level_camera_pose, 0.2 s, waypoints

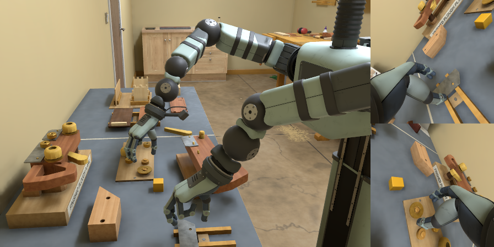R -121 430 832, 0 100 0, -78 -1 -63, 55, tips 13 5 105, 20 73 105, 6 73 105, -8 34 55. L 10 433 551, 0 100 0, 99 0 10, 50, tips 12 -8 105, 20 -70 106, 6 -71 105, -9 -34 55. Base. Camera 1357, 0 37 93, 100 0 0
R470608458500600500422499437055t500500500i500500500m500500500r500500500 L502608388500600500599500510050t500500500i500500500m500500500r500500500 B500500500

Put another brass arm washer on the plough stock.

R470607458500600500422499437054r500500499 Lt500499500
